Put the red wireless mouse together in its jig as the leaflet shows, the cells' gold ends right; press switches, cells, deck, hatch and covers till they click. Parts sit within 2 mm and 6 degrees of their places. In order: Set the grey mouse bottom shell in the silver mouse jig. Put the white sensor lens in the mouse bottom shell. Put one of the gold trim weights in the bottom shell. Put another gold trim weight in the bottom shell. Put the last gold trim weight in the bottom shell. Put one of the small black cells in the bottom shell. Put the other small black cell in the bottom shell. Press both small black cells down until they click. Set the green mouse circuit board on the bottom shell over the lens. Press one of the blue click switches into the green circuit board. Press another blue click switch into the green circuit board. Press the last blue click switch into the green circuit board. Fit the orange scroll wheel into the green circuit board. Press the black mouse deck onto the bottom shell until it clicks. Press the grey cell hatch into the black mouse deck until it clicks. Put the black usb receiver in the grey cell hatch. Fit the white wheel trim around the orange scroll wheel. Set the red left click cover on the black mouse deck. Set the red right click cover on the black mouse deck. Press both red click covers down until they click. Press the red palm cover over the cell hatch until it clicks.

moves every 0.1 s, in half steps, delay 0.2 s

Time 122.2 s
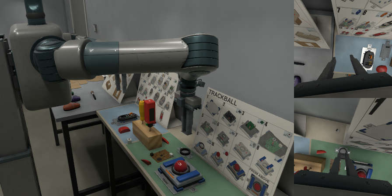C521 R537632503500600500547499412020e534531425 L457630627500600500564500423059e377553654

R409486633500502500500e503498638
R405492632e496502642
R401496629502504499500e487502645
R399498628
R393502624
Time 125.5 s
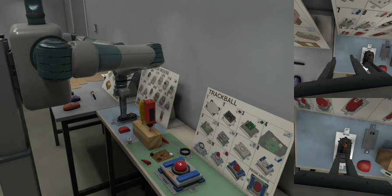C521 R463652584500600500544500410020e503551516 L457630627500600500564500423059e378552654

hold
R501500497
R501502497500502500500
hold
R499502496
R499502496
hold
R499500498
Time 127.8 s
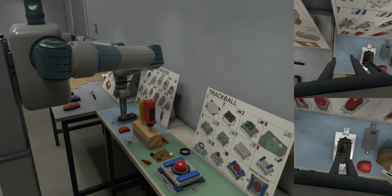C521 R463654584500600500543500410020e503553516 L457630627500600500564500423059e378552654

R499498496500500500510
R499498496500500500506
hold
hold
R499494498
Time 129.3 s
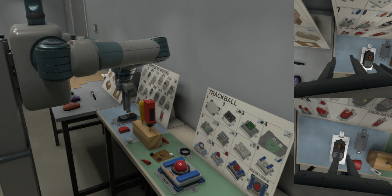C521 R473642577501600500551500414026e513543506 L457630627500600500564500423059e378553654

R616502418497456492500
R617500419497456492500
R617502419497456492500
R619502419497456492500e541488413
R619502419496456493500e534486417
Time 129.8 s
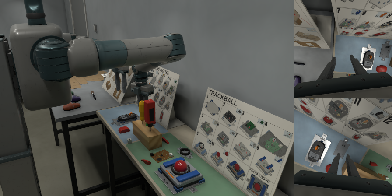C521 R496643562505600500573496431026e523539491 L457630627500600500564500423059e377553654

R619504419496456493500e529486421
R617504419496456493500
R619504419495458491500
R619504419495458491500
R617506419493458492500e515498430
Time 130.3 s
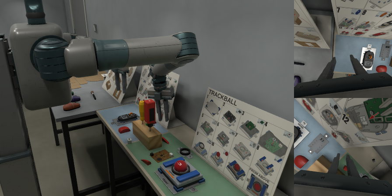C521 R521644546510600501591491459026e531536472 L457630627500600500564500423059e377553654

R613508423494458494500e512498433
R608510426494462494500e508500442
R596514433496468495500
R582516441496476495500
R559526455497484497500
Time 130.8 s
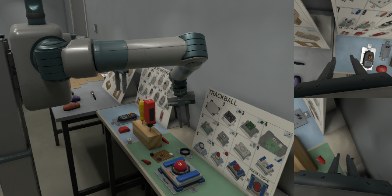C521 R547645530515599500598485489026e535535456 L457630627500600500564500423059e377553654

R539534470499490496500
R520534485
R508524493
R501514497
hold
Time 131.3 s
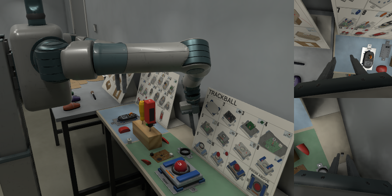C521 R560652521517599501599483502026e535540449 L457630627500600500564500423059e377553654

R497500499500500500500
hold
hold
R499502498
R499508498
R499514498
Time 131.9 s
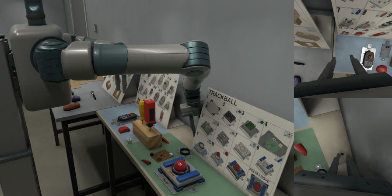C521 R560653521517599500599483502026e535541450 L457630627500600500564500423059e377553654

R499516498
R499518498
R499518496
R499516496e499510515
R499512498e498504513
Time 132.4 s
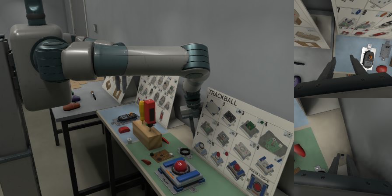C521 R560657521517599500599483502026e535544451 L457630627500600500564500423059e377553654

Re499506509
R497502497500502500483
R499500496
R499500496
hold
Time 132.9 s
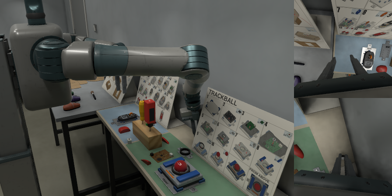C521 R560659521517599500599483501013e535544452 L457630627500600500564500423059e377553654

R499500498500500500496
R499500498500500500504
R499496498
R499488498
R497474499
R492450503500498500500
R480432511
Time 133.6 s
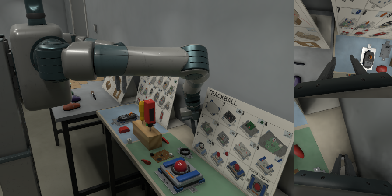C521 R560658521517599500599483501013e535543451 L457630627500600500564500423059e377553654

R452422528499494503500e499450515 Le506500500
R423424547499490503500e496448533
R399430563497486505500e492450553
R387436571497484505500
R380444577496484508500
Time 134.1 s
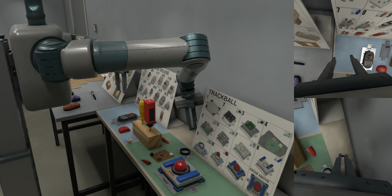C521 R551644527516599501599484505013e535535452 L457630627500600500564500423059e377553655

R376454579496482508500
R374464579499482509500e479488589
R371476580499482509500e475492590
R371484582499484509500e469498599
R369492583498482507500e464508602
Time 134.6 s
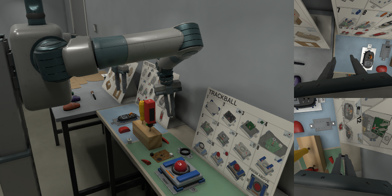C521 R523633545511599500598489519013e531527471 L457630627500600500564500423059e377552655

R369498583500482506500e460512602
R369502581500482506500e455520601
R371506582501484508500e451528600
R371508582501484508500e445530600
R373512582501484508500e440532598
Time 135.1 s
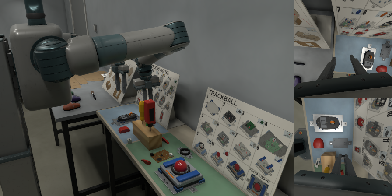C521 R495633564506600500595494532013e522530493 L457630627500600500564500423059e378552654

R376516579501484508500e435534595
R387518571500486506500
R400522562502488506500
R423536547501492504500
R449546531
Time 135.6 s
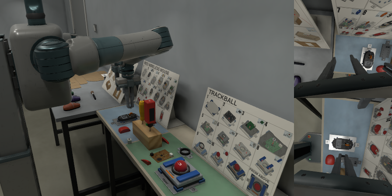C521 R471637579501600499591499541013e511535509 L457630627500600500564500423059e378552655

R473556515
R489554504
R495546497
R499530496502498499500
R499514498
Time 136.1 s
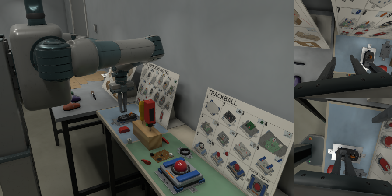C521 R463647584500600499590501543013e503544518 L457630627500600500564500423059e378552654

R499504498
hold
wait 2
R499500498
R499502498e499514498
R499504498e501522496
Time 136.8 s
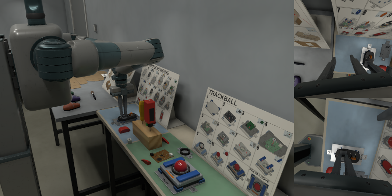C521 R463650584500600500590500544013e503547518 L457630627500600500564500423059e378552654

Re501526496
R499502498
hold
R499502498
hold
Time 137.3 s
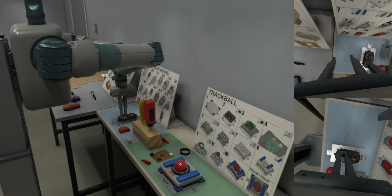C521 R463651585500600500590500544013e503550517 L457630627500600500564500423059e378552654

R499502496
R499502496
R497504497
R497504499
hold
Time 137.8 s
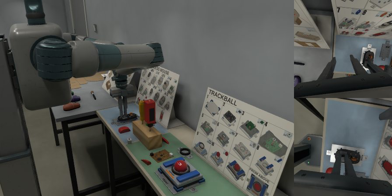C521 R463652584500600500590500544013e503551517 L457630627500600500564500423059e378552654

R499500498
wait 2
R499498498500500500510
R499498498500500500506
hold
R499494496
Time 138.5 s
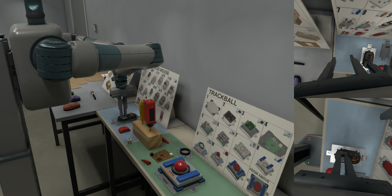C521 R463652585500600500590500544023e502551517 L457630627500600500564500423059e378552654

R499484496
R498472494
R498454488
R494446477500502500500
R486452444502506499500
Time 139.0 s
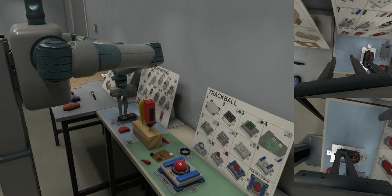C521 R462650584500600500590500544019e503549517 L457630627500600500564500423059e378552654

R479470410500510500510
R473488374500516500500
R473498355500518500500e548484442
R479504341498520501500
R490506337498520501500
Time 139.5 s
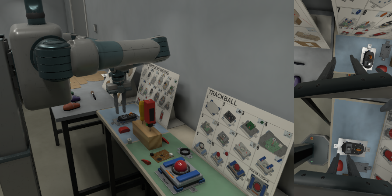C521 R460643572500600501592499539029e510544510 L457630627500600500564500423059e378552654

R508506337498520501500
R520506344498520501500
R537506362498518501500
R549506387498516501500e550496395
R564510426498512501500e538490410
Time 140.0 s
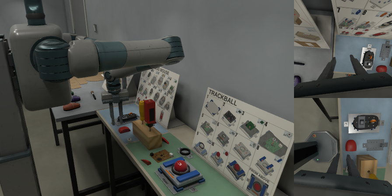C521 R459644539501600501597499525029e522543493 L457630627500600500564500423059e378553655

R572514462498510501500
R560530484498508501500
R538542494
R515542495
R506530498
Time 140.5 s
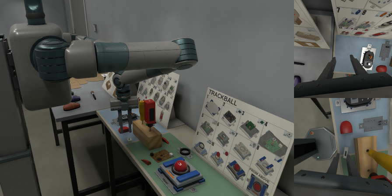C521 R472647524500600501599500516029e530542474 L457630627500600500564500423059e377552654

R499516498
hold
hold
hold
R499504498500502500500
